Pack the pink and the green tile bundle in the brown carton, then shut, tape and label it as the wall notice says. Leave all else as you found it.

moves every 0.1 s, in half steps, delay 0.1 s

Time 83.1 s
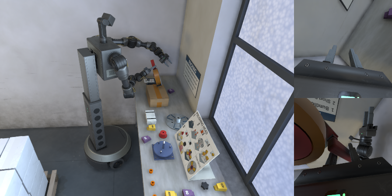C535 R529733722581455537489550586034e464764635 L573750764571570493433563461040e464685760

R500512496507500500500
R500510496500502496500
R502506497495502490500
R501502498490504486500
R497500501484504485500
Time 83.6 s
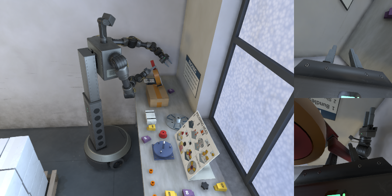C535 R529734722579451538494555583033e465764634 L574750764571570493433563461040e464685761

R496498502482504484500
R497498501479504484500
R500498500480506487500
R500498500479508489500
R500498500479508489500
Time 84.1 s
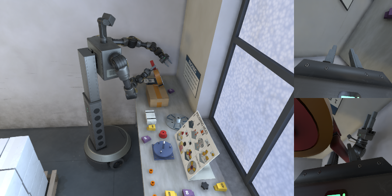C535 R529734722574449543505569572026e470764631 L574750764571570493433563461040e464685761

R500498500479508489500
R499498502480508490500
R499494502482508491500
R499482502489506495500
R499474502494502501500
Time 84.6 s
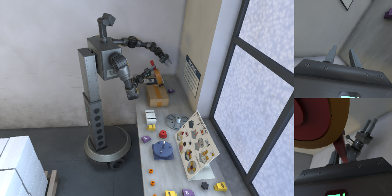C535 R529733723574451546515578560022e473764629 L574750764571570493433563461040e464685761

R500472504500498512500
R500476507499496521500e505498503
R499480509500496526500e499498509
R499482509501496529500e493498515
R500484507500496526500e489498517 L500500500
